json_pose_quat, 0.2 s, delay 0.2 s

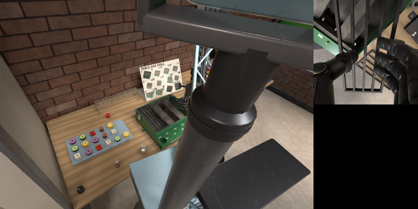R 524 -339 180, 0 0 -100, 77 -64 0, 32, tips 0 -26 176, 30 29 178, 0 29 178, -30 29 178. Base. Camera -126 310 947, 63 -37 -68, -43 -90 9
{"arm": {"position": [0.524, -0.339, 0.180], "rotation": [0.002, 0.906, 0.422, 0.000], "gripper": 0.032, "thumb": [0.000, -0.026, 0.176], "index": [0.030, 0.029, 0.178], "middle": [0.000, 0.029, 0.178], "ring": [-0.030, 0.029, 0.178]}, "base": [0.000, 0.000, 0.000]}

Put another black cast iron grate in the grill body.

{"arm": {"position": [0.546, -0.256, 0.180], "rotation": [0.002, 0.962, 0.271, -0.001], "gripper": 0.017, "thumb": [0.000, -0.005, 0.167], "index": [0.030, 0.020, 0.175], "middle": [0.000, 0.016, 0.174], "ring": [-0.030, 0.016, 0.174]}}
